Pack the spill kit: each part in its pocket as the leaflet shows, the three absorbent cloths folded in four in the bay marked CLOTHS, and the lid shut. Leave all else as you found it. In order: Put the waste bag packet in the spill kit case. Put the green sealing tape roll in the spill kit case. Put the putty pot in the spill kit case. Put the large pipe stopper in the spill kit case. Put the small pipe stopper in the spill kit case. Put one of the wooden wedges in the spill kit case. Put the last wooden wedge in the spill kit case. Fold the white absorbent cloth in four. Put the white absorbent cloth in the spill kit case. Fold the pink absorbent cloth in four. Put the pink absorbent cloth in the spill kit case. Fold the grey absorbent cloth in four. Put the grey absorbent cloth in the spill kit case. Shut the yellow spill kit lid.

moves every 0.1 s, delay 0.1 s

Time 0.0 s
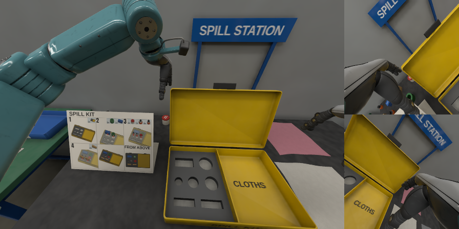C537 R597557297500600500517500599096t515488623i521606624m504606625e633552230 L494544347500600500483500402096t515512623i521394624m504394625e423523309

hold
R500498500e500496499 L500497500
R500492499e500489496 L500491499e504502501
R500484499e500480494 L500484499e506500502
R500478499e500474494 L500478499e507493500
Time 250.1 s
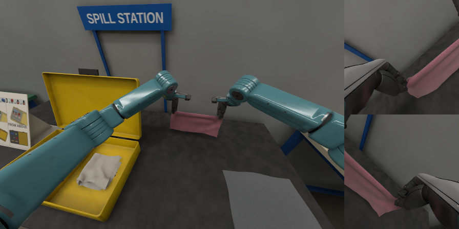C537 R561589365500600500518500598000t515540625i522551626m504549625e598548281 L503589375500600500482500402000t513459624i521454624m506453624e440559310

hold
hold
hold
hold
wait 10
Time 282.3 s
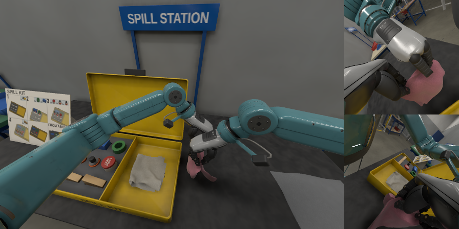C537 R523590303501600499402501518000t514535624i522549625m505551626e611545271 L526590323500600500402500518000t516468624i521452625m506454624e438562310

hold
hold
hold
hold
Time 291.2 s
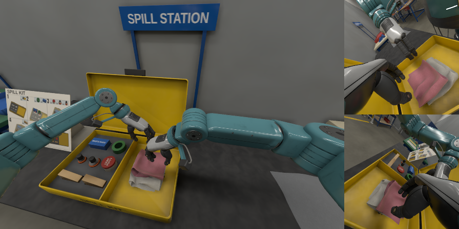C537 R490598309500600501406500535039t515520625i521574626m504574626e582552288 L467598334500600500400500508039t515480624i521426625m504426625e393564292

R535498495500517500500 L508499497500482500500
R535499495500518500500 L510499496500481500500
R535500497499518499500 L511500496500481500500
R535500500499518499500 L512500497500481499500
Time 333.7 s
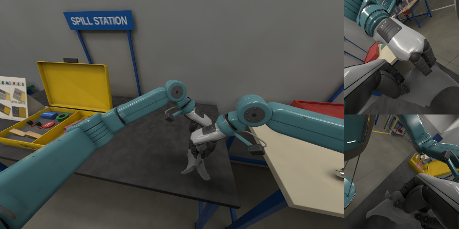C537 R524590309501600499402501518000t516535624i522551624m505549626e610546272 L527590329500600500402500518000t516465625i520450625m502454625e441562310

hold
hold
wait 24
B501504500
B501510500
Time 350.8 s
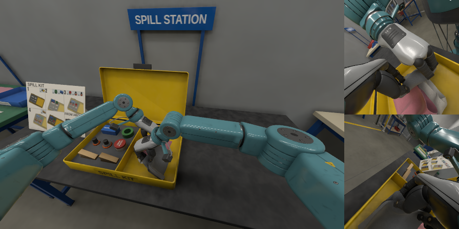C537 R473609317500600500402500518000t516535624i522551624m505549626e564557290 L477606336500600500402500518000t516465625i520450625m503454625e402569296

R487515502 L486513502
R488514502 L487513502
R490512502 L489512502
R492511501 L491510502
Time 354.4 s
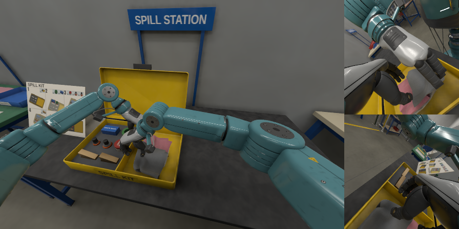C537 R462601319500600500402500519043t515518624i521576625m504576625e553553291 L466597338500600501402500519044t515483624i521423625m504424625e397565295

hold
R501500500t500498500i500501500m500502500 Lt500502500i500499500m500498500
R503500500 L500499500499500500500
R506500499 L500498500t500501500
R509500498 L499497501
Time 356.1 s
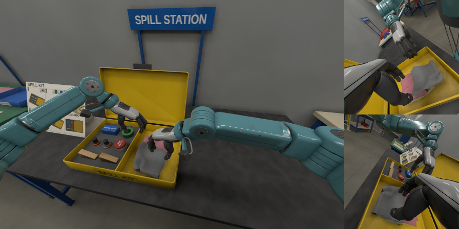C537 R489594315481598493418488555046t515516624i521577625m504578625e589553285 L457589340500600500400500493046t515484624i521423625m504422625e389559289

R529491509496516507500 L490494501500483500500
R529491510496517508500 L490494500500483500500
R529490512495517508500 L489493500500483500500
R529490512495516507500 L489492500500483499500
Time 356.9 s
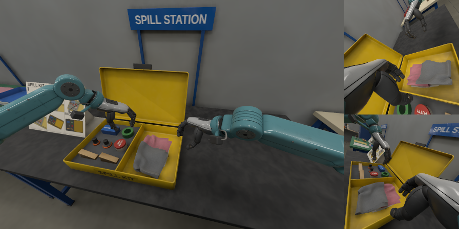C537 R513586324457590497457483589046t515516624i521577625m504578625e610555271 L448583340500600500417500445046t515484624i521423625m504422625e379554279

R529491512496517507500 L489493500500483500500
R529491511496516507500 L489493500500483500500
R529490511495516508500 L489493500500483500500
R529490511495517508500 L490493500500483500500
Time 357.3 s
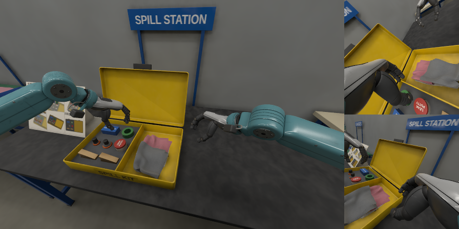C537 R525581329447585503482485597046t515516624i521577625m504578625e616556264 L444580340500600500433500425046t515484624i521423625m504422625e376552276

R529491511496517507500 L489494500500483500500
R528491511496516507500 L489496500500483500500
R527491512496516507500 L490497500500483500500
R526491512496517507500 L490497500500483501500
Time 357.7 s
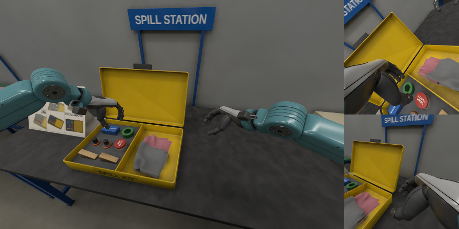C537 R537577334439579512508491599046t515516624i521577625m504578625e621556258 L439577340501600500454501411046t515484624i521423625m504422625e375550273

R524491512496517507500 L491498500500483501500
R520491512496516507500e503496497 L493499500500483500500
R516491513496516507500e500495502 L494500500500484500500
R513491514496515507500 L495500500500484500500
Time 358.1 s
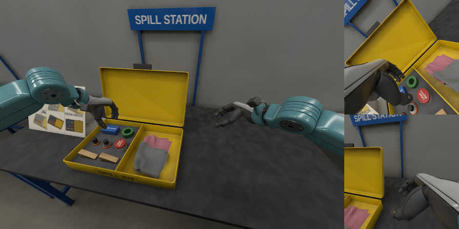C537 R548573340435573522532499595046t515516624i521577625m504578625e622555256 L435577340500600500479500402046t515484624i521423625m504422625e374549273

R509492513497513506500 L497500500499486500500
R506493512497511505500 L499500500499488500500
R504495510498509504500 L500500500500490500500
R502496508499507503500 L500500500500492500500
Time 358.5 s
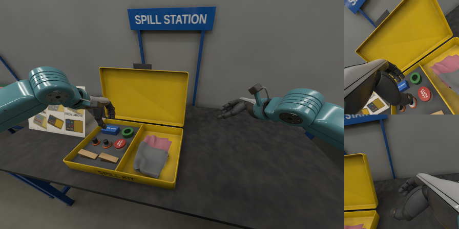C537 R552569346434568532550508586046t515516624i521577625m504578625e621554258 L434576340501600500500500400046t515484624i521423625m504422625e376550275

R501497506499505502500 L500500500500495501500
R500498504499503501500 L500500500500497501500
Le499497500
R500500500
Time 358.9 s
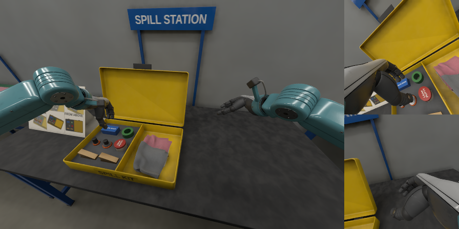C537 R552568349434566536556512582046t515516624i521577625m504578625e619554260 L434576340500600500508500400046t515484624i521423625m504422625e377551277

hold
hold
hold
R500496499e498501500 L500497499e500499499
R500490499e495501500 L500491499e501496499
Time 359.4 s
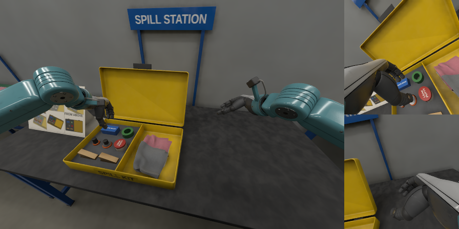C537 R552567349434566536556511582046t515516624i521577625m504578625e619554260 L434576340500600500509500400046t515484624i521423625m504422625e377550277

R500484499e493498499 L500484499e503492499
R500479499e492493499 L500479499e503488499
R500475500e491490500 L500474500e504485500
R500474500e491488500 L500474500e504484500
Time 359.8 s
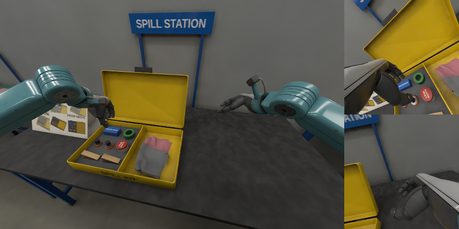C537 R553567351434566536556511582046t515516624i521577625m504578625e617559262 L434576342500600500509500400046t515484624i521423625m504422625e378552279

R500475500e492486499 L500476500e504483499
R500476500e493485499 L500476500501500500500e503482499
R499479500e494485499 L500478500e503483499
R500482500e495486498 L500482500e502485498
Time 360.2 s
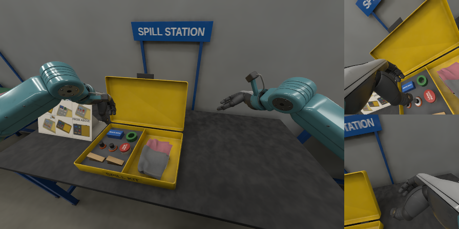C537 R553565354434566536556512582046t515516624i521577625m504578625e614562265 L435574345500600501508501400046t515484624i521423625m504422625e381554282

R500482501e494486498 L500482500e503484499
R500480500e494485498 L500479500e503483499
R500480500e494485498 L500479500e503482499
R500480500e494485498 L500480500e503483499
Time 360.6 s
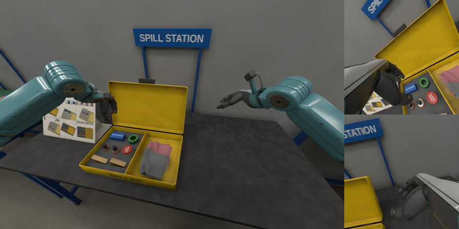C537 R554566356434567536556512582046t515516624i521577625m504578625e612565267 L435574348500600501509501400046t515484624i521423625m504422625e382556284

R500480501e494485499 L501480501e503483500
R500480501e493486499 L501480501e504484500
R500480500e492486499 L500479500499500500500e504483500
R500479500e492486499 L500480500e503483499
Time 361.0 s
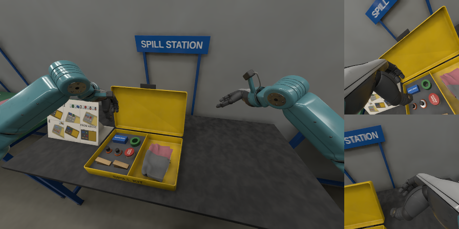C537 R554566359434566536556512582046t515516624i521577625m504578625e610567269 L436575350500600501509501400046t515484624i521423625m504422625e384558286

R500483500e492488499 L500483500e503485498
R500488501e492493498 L500488501e502489498
Re492500500 Le502496499
hold
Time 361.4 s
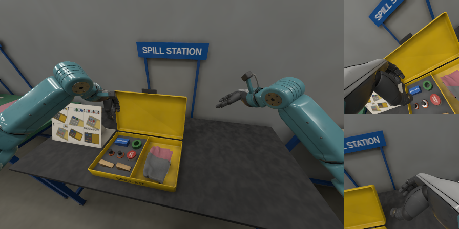C537 R555568361434566536556512582046t515516624i521577625m504578625e607572270 L436577352500600500509500400046t515484624i521423625m504422625e386561288

L500500500
hold
hold
hold
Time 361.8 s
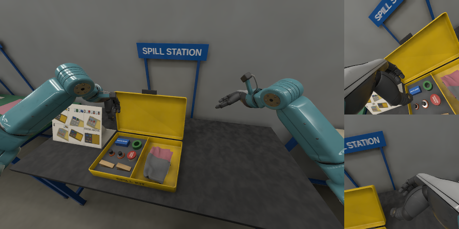C537 R555568361434567536556512582046t515516624i521577625m504578625e606573270 L436577352500600500509500400046t515484624i521423625m504422625e386561288

B500500504
B502503515
B503506529
B504508542
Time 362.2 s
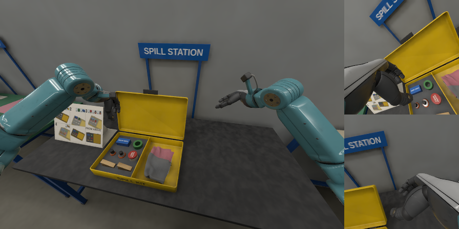C537 R555568361434566536556512582046t515516624i521577625m504578625e605573271 L436577352500600500509500400046t515484624i521423625m504422625e385561288

B506511552
B507513561
B507514567
B507514571
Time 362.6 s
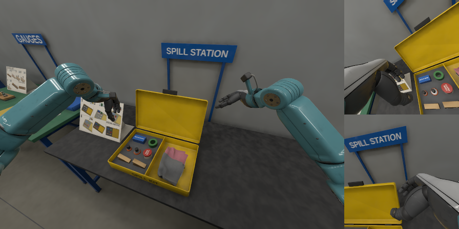C537 R555568361434566536556512582046t515516624i521577625m504578625e606573271 L436577352500600500509500400046t515484624i521423625m504422625e386561288

B507515572
B507515571
B507514566
B506512559
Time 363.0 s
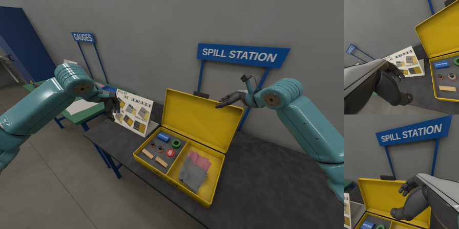C537 R555568361434567536556512582046t515516624i521577625m504578625e606573270 L436577352500600500509500400046t515484624i521423625m504422625e386561288

B505510550
B504508540
B503505527
B501502514
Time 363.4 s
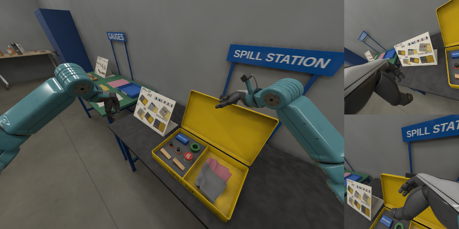C537 R555568361434567536556512582046t515516624i521577625m504578625e606573270 L436577352501600500509500400046t515484624i521423625m504422625e386561288

hold
hold
hold
hold
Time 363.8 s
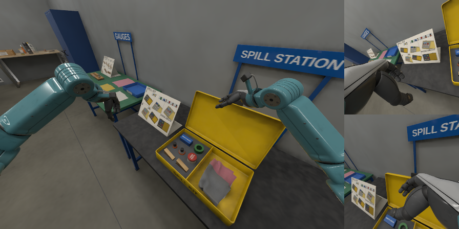C537 R555568361434566536556511582046t515516624i521577625m504578625e606573271 L436577352500600500509500400046t515484624i521423625m504422625e386561288

hold
hold
R501500500
R503500502
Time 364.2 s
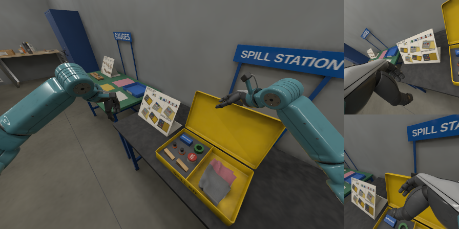C537 R555568361434566536556511582046t515516624i521577625m504578625e606573270 L436577352500600500509500400046t515484624i521423625m504422625e386561288

R506500505500501500500
R512500509
R518501513500502500500
R522501517500503500500
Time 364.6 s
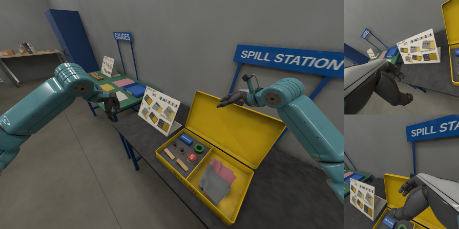C537 R557568363435567536557512581046t515516624i521577625m504578625e606572271 L436577352500600500509500400046t515484624i521423625m504422625e386561288

R525501519500503500500
R526501519500503500500
R527501519500504500500
R526502520501504500500
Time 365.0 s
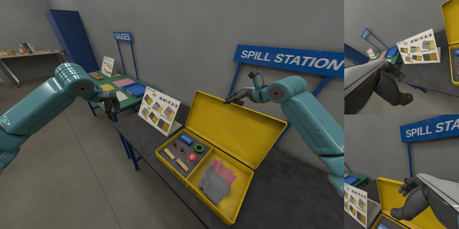C537 R568569371436567538560512579046t515516624i521577625m504578625e606570272 L436577352500600500509500400046t515484624i521423625m504422625e386561288

R526502520501503500500
R527501520500503500500
R527501520500504500500
R526501520500504500500
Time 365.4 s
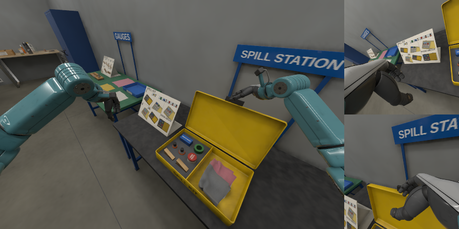C537 R579570380438566541563512576047t515516624i521577625m504578625e604567275 L436577352500600500509500400046t515484624i521423625m504422625e386561288

R526502519500504499500
R526503519500503499500
R525504519501503500500
R520506517
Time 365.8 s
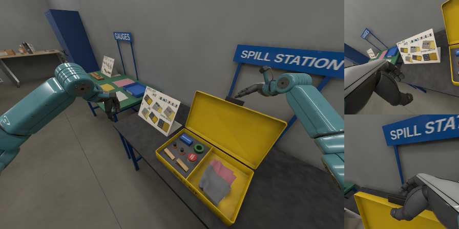C537 R591571388440567544567512573047t515516624i521577625m504578625e601561280 L436577352500600500509500400046t515484624i521423625m504422625e386561288

R515508513500502499500
R509507509
R505505505
hold
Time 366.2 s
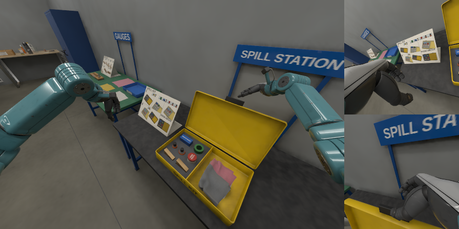C537 R597573394441567545569512572047t515516624i521577625m504578625e596555284 L436577352500600500509500400046t515484624i521423625m504422625e386561288

R501501501
hold
hold
R499500499t500503500i500497500m500498500
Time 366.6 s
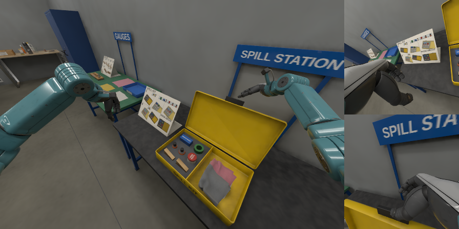C537 R598574394441567546569512572047t515516624i521577625m504578625e595554284 L436577352500600500509500400046t515484624i521423625m504422625e386561288

R498501498t500508500i500492500m500492500
R497502497501500500500t500512500i500488500m500489500
R495503496t500502500i500498500m501500500
R494504494501500499500t501511498i499493498m500497499
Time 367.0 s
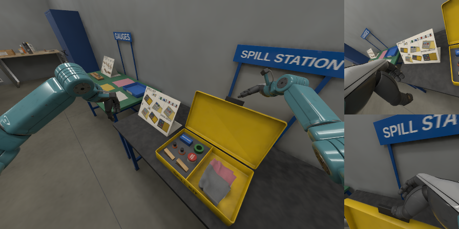C537 R597574394441567546569511572032t515523624i521570626m504571625e596556283 L436577352500600500509500400046t515484624i521423625m504422625e386561288

R494506494501500499500t500501500i500497500m500496500
R494507494t500502501m500496501
R496508496501500500500t499500501m500496501
R497510497t501510498i500493498m500497499
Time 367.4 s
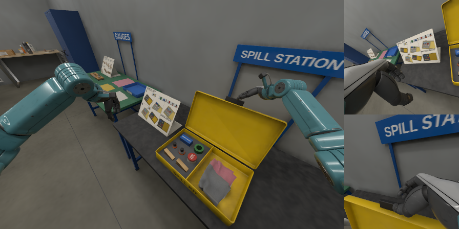C537 R595577391442567547569509572024t515527624i521565625m504567625e599562280 L436577352500600500509500400046t515484624i521423625m504422625e386561288

R497510497t500501500i499500500m500498500
R498508498i500502500
R499507499
R499505499
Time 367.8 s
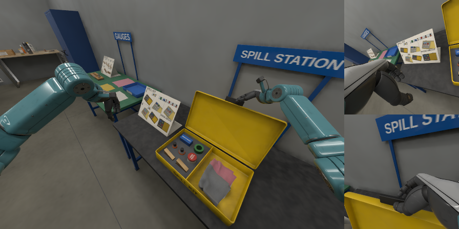C537 R593581390442566547569509572019t515530624i521564625m504565625e600565279 L436577352500600500509500400046t515484624i521423625m504422625e386561288

hold
R500501500
hold
hold
hold
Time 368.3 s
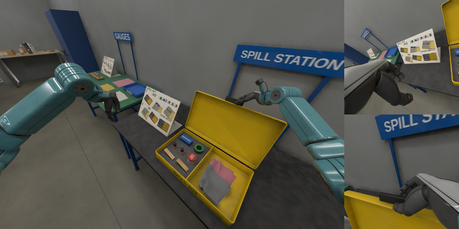C537 R593582390442566547569509572021t515529624i521565625m504565626e600566278 L436577352500600500509500400046t515484624i521423625m504422625e386561288

R498499498500500499500
R496498495e506502494
R494497492502500498500e509505491
R491496489503499497500
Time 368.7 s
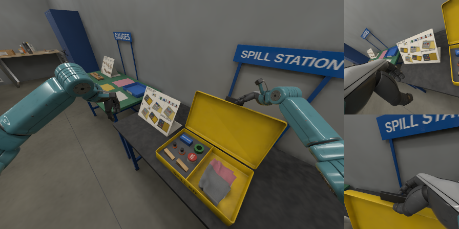C537 R592581389443567548569508572022t515529624i521567625m504565626e601567277 L436577352500600500509500400046t515484624i521423625m504422625e386561288

R487495486503499497500i500498500
R485495484503500497500i500497500
R484495484504500497500
R484495484504500497500
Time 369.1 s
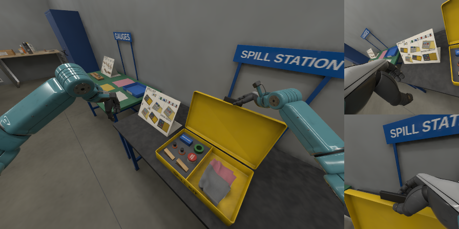C537 R587580383446567551569501572022t515529624i521567626m504565626e605571272 L436577352500600500509500400046t515484624i521423625m504422625e386562288

R484496484503500497500i499497499
R484497483503499497500
R484498483503499496500i500497499
R484499484503500496500i500497500
